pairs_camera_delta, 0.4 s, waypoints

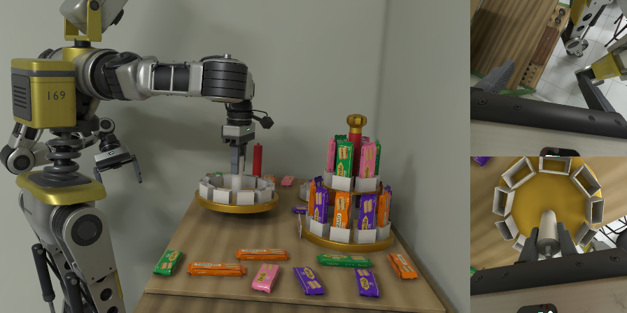R 7 31 1325, -4 98 20, -39 17 -90, 29. L -366 92 1605, 34 88 -33, -94 32 -12, 110. Base. Camera 1292, 4 -98 -20

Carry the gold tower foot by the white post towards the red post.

R: position x=-5 y=-16 z=+66 rotation rx=+2.0 ry=-40.1 rz=-8.3 grip=-6 | L: position x=+0 y=+0 z=+0 | base forward=+0 left=+0 turn_left=+0.0
